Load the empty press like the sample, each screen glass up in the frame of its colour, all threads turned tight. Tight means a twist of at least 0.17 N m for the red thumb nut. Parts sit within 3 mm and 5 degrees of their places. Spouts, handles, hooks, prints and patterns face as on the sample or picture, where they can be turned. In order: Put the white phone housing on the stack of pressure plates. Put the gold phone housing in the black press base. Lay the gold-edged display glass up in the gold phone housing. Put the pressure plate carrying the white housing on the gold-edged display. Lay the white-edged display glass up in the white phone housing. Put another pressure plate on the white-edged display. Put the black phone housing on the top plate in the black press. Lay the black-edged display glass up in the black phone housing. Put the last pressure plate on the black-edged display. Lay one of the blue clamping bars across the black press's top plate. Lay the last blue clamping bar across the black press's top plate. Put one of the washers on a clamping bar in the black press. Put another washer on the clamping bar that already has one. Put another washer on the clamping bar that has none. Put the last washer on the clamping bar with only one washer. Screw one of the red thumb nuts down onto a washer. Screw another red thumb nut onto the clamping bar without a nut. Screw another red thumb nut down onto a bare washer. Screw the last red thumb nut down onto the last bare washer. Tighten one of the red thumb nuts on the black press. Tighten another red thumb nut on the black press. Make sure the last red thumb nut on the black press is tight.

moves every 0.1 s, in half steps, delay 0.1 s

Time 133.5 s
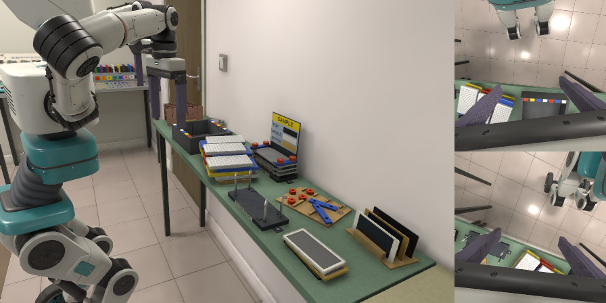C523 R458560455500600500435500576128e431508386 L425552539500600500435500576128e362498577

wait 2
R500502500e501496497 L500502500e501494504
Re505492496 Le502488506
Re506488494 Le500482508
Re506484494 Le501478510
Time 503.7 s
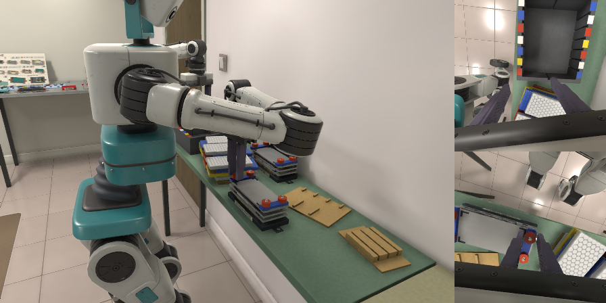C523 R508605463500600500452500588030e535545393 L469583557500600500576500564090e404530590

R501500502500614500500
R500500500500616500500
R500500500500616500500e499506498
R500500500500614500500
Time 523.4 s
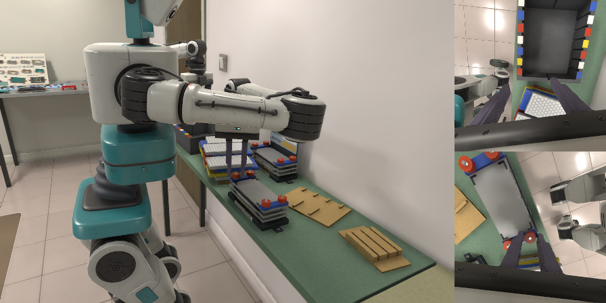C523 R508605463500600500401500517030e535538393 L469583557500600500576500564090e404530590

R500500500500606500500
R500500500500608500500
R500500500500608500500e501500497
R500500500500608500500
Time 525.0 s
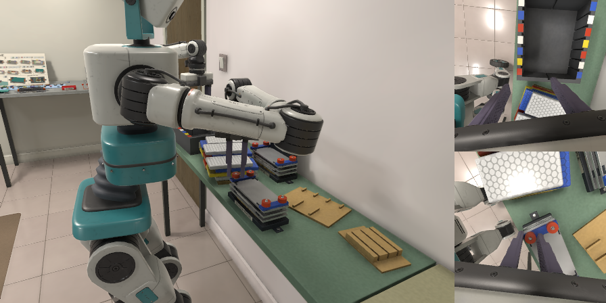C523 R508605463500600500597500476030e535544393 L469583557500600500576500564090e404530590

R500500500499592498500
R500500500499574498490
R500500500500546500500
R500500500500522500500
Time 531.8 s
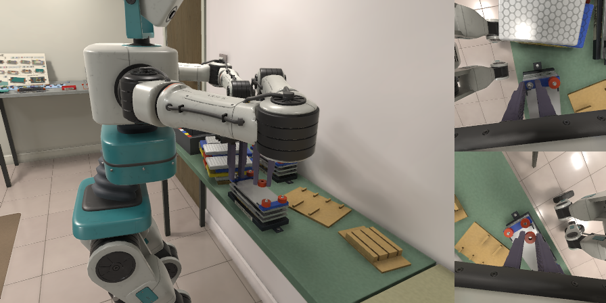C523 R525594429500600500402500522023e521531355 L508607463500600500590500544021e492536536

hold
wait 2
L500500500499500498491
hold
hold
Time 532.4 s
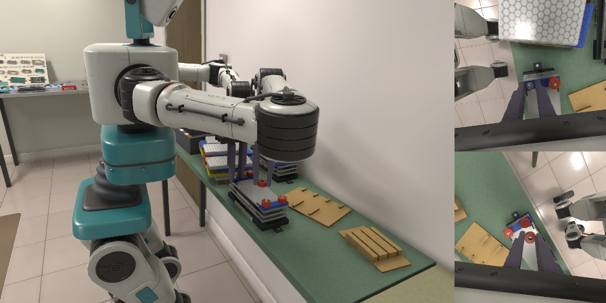C523 R525594429500600500402500522023e521531355 L508607463500600500590500544021e492536536

hold
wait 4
L500500500
hold
L499500503
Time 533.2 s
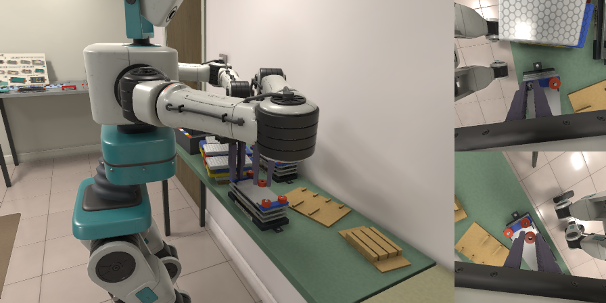C523 R525594429500600500402500522023e521531355 L508607463500600500590500544014e492536536

hold
hold
hold
hold
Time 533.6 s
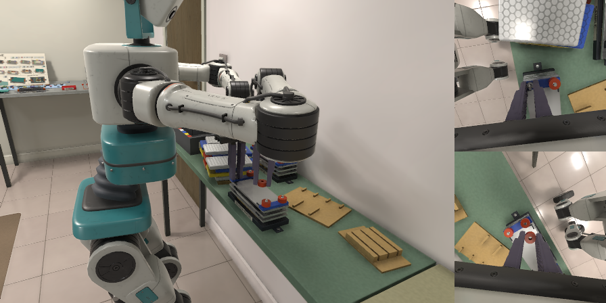C523 R525594429500600500402500522023e521531355 L508607463501600500590499544014e492536536

hold
hold
hold
hold
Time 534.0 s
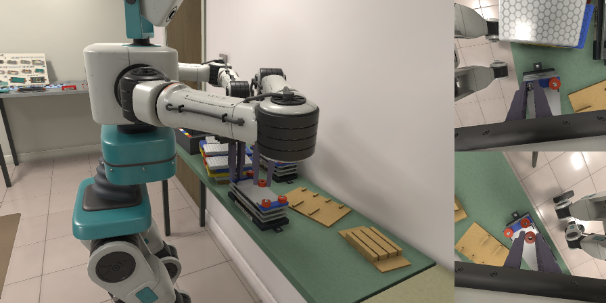C523 R525594429500600500402500522023e521531355 L508607463501600500590499544014e492536536

L500500500
hold
hold
L500500500500500500509
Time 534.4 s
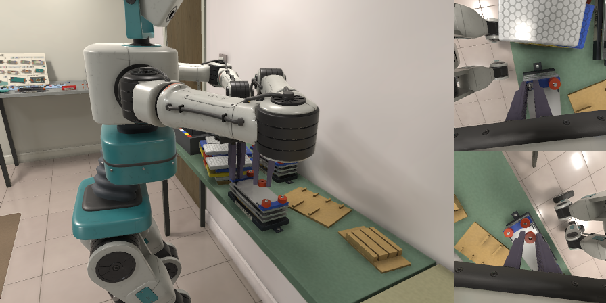C523 R525594429500600500402500522023e521531355 L508607463500600500590500544014e492536536

hold
hold
hold
hold
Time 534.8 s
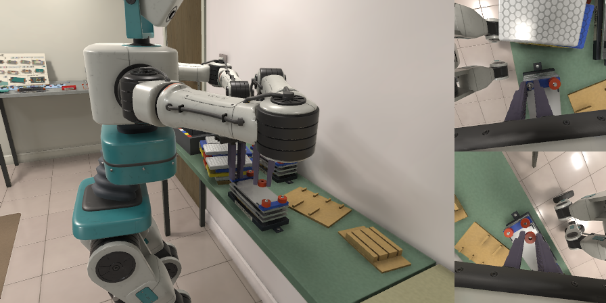C523 R525594429500600500402500522023e521531355 L508607463501600500590499544023e492536536

hold
hold
hold
hold
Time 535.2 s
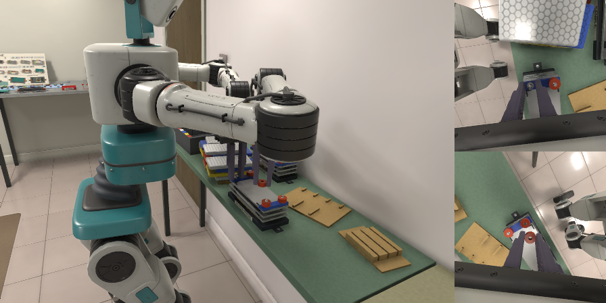C523 R525594429500600500402500522023e521531355 L508607463500600500590500544023e492536536

hold
hold
hold
hold
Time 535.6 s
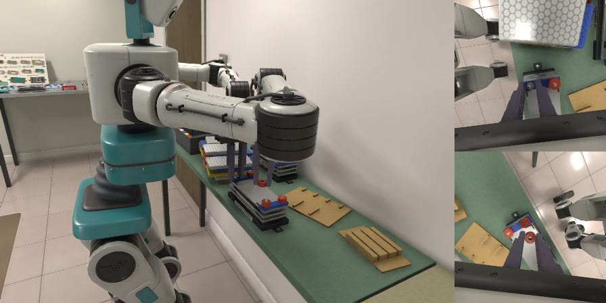C523 R525594429500600500402500522023e521531355 L508607463500600500590500544023e492536536

hold
hold
hold
hold
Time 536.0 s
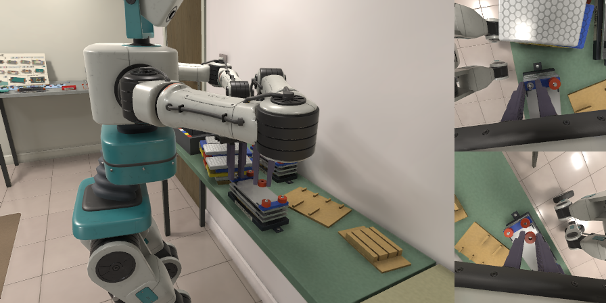C523 R525594429500600500402500522023e521531355 L508607463500600500590500544023e492536536

hold
hold
hold
hold
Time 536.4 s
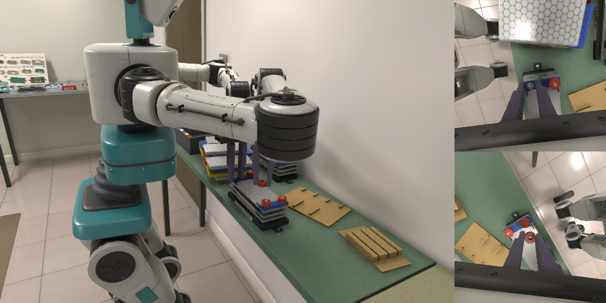C523 R525594429500600500402500522023e521531355 L508607463500600500590500544023e492536536

hold
hold
hold
hold
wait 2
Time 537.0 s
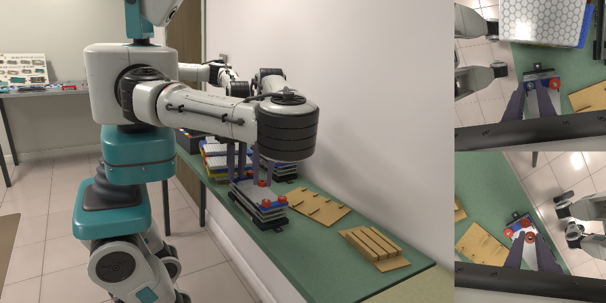C523 R525594429500600500402500522023e521531355 L508607463500600500590500544023e492536536

hold
hold
hold
hold
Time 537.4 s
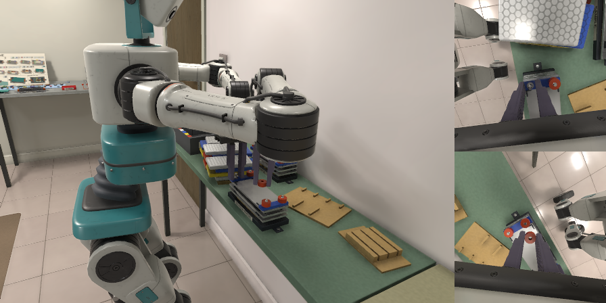C523 R525594429500600500402500522023e521531355 L508607463500600500590500544023e492536536

hold
hold
hold
hold
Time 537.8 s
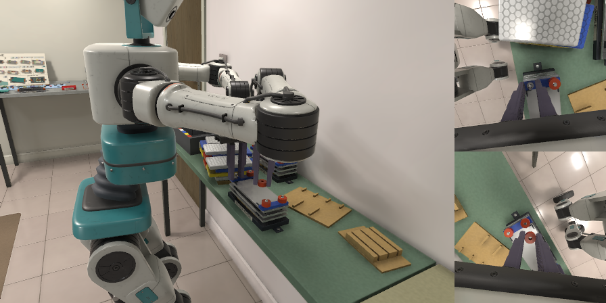C523 R525594429500600500402500522023e521531355 L508607463500600500590500544023e492536536

hold
hold
hold
hold
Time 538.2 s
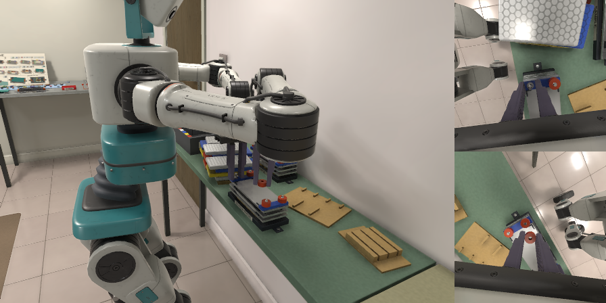C523 R525594429500600500402500522023e521531355 L508607463500600500590500544023e492536536

hold
hold
hold
hold
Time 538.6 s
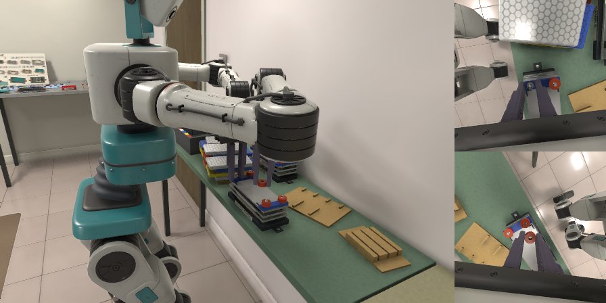C523 R525594429500600500402500522023e521531355 L508607463500600500590500544023e492536536

hold
hold
hold
hold
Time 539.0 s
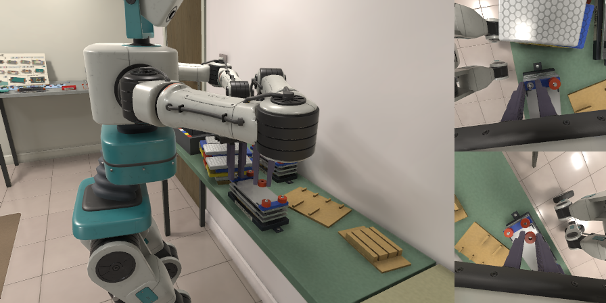C523 R525594429500600500402500522023e521531355 L508607463500600500590500544023e492536536

hold
hold
L499500498
hold
hold
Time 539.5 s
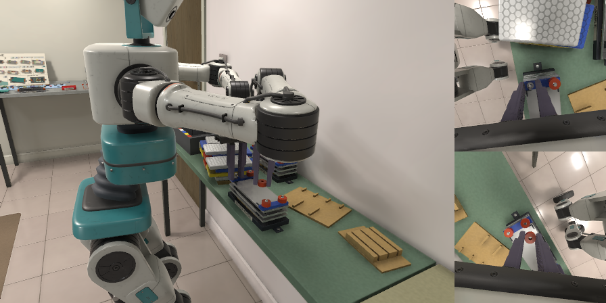C523 R525594430500600500402500522023e521531355 L508607463500600500590500544023e492536536

hold
hold
hold
hold
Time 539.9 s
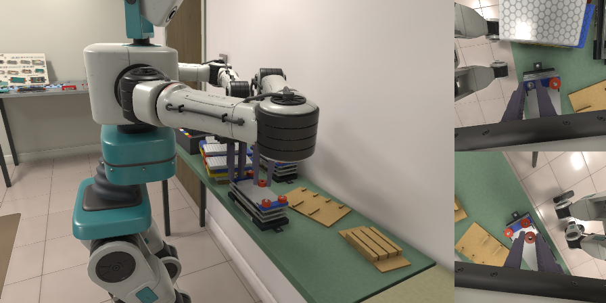C523 R525594429500600500402500522023e521531355 L508607463500600500590500544023e492536536

hold
hold
hold
hold
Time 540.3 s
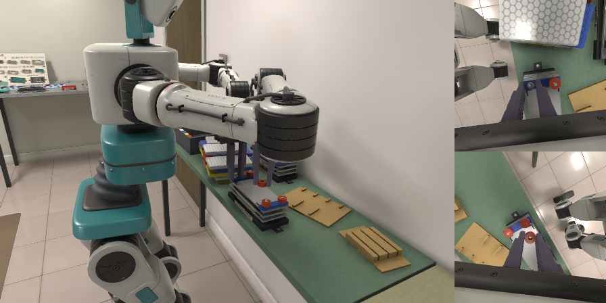C523 R525594429500600500402500522023e521531355 L508607463500600500590500544023e492536536

hold
hold
hold
hold
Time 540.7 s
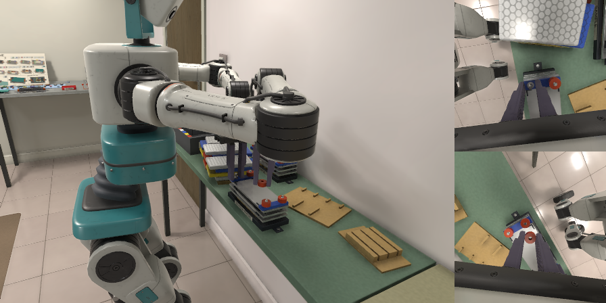C523 R525594429500600500402500522023e521531355 L508607463500600500590500544023e492536536

hold
hold
hold
L500500500500500500491
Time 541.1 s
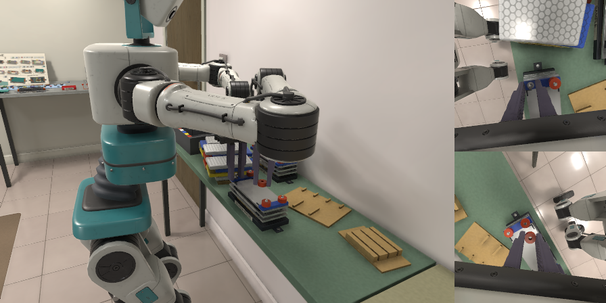C523 R525594429500600500402500522023e521531355 L508607463500600500590500544023e492536536

hold
hold
hold
hold
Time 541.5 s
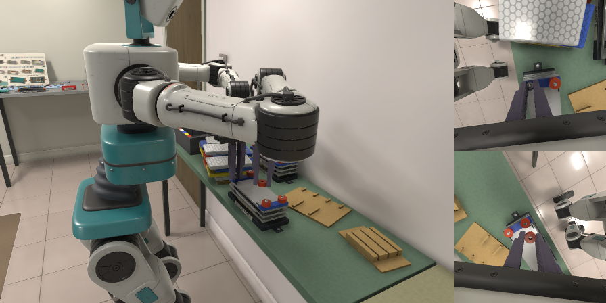C523 R525594429500600500402500522023e521531355 L508607463500600500590500544014e492536536

hold
hold
hold
hold
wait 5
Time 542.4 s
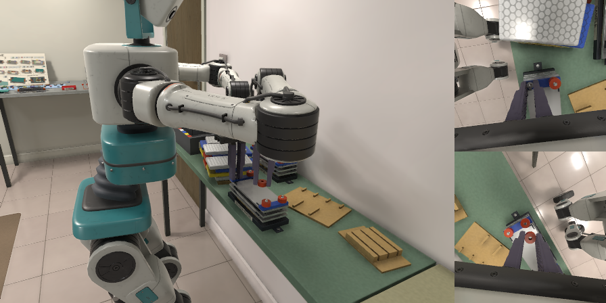C523 R525594429500600500402500522023e521531355 L508607463500600500590500544014e492536536

hold
hold
hold
hold
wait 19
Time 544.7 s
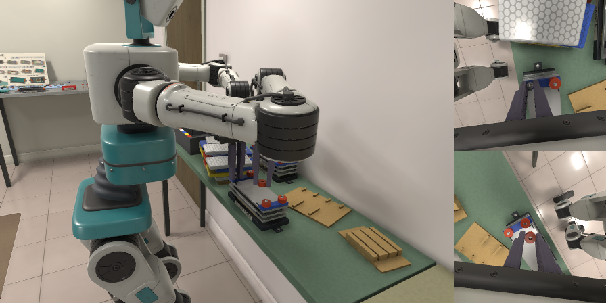C523 R525594429500600500402500522023e521531355 L508607463500600500590500544014e492536536

hold
hold
hold
hold
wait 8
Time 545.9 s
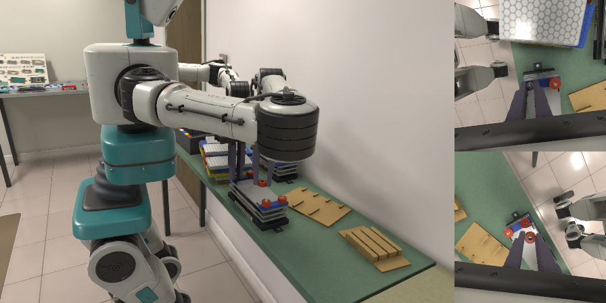C523 R525594429500600500402500522023e521531355 L508607463500600500590500544014e492536536

hold
hold
hold
L500500500500500500509
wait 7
L500480500
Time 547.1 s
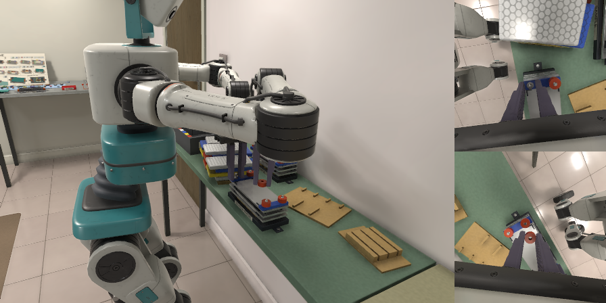C523 R525594429500600500402500522023e521531355 L508607463500600500590500544023e492536536

R499500503 L501456502
R489498524500492500500 L497434509
R477496549500482500500 L491426519
R464492574500472500500 L479442553
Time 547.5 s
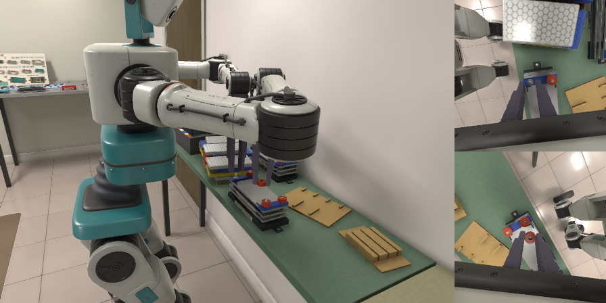C523 R524593431500600500402500520023e523531357 L508598463501600500590499544023e492532537

R457490591501468502500 L467466583
R455490598501466502500e544490608 L459482605e452488601
R454492594502466499500e534484605 L454488615501500502500
R460494579502470499500e523490594 L452492615
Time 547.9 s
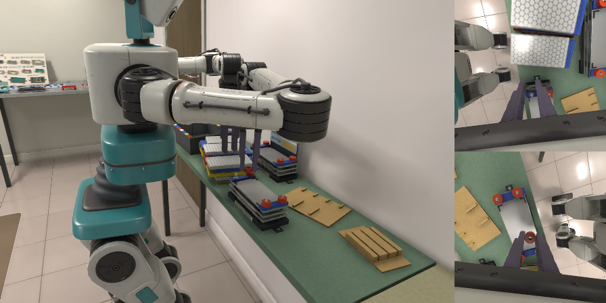C523 R515592450499600499400499497023e532530377 L502589479501600500590499544023e485528553

R471494561502478499500 L452492615
R485498532503488501500 L452492617
R495500510 L452492617
L452492615
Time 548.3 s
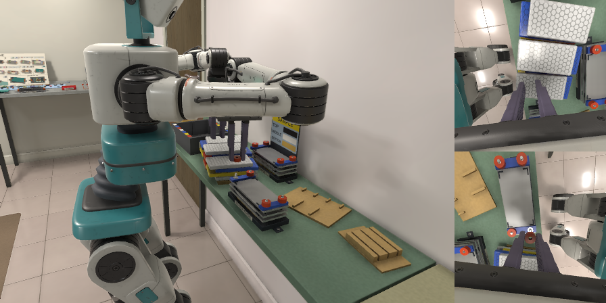C523 R508591463500600500402500480023e536529393 L491587504501600499590499544023e466528575

L450494618
L453492619
L452492617
L452492617
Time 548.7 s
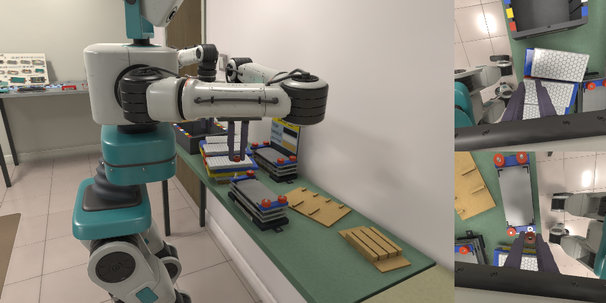C523 R508591463500600501402500480023e536529392 L480585530501600499590500544023e436530590

R500500500497500499500 L453492613
L463494591
L474496566
L488498535
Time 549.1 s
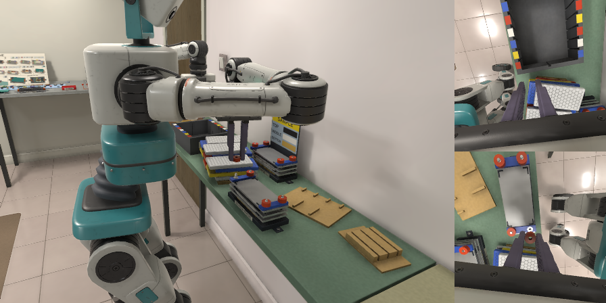C523 R508591463500600500402500480023e536529393 L471583553501600499590500544023e407530591

hold
hold
L500500500
R500502500
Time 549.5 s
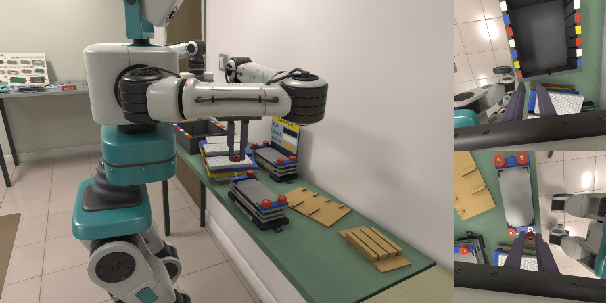C523 R508591463500600500402500480023e536529393 L469583557500600500590500544023e403530590

R500522500
R500544500501500502500
R500548500
R500540500
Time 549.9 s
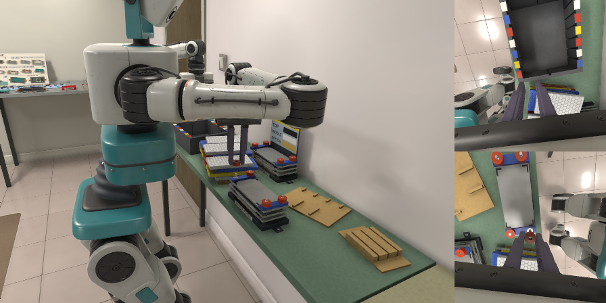C523 R508595463500600500402499480023e536532393 L469583557500600500590500544023e403530590

R500528500
R500520500
hold
hold
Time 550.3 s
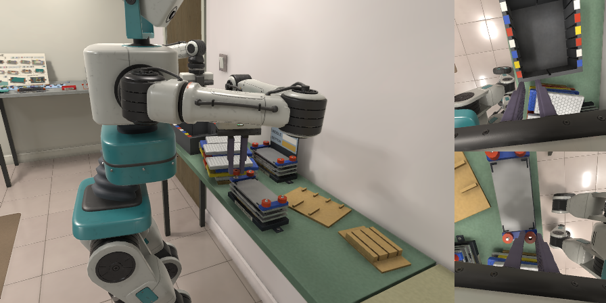C523 R508602463499600500402499480023e536535393 L469583557500600500590500544023e403530590

hold
R500504500
R500510500
R500512500
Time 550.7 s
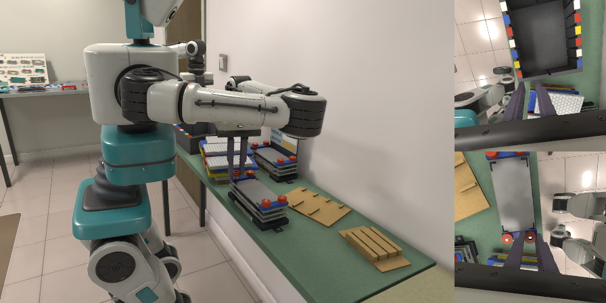C523 R508603463499600500402499480023e536536393 L469583557500600500590500544023e403530590

R500510500500504500500
R500506500500532500500
R500504500500564500500
R500504500500592500500
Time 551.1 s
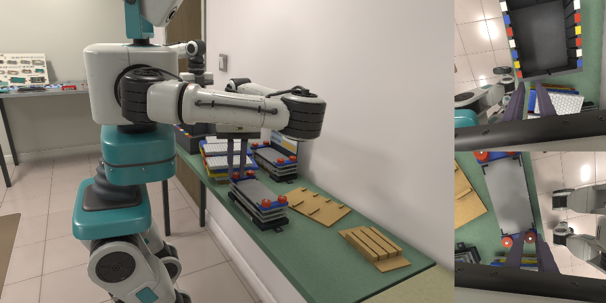C523 R508604463499600500400499496023e535537393 L469583557500600500590500544023e403530590

R500504500500610500500
R500504500500616500500
R500504500500618500500
R500504500500618500500
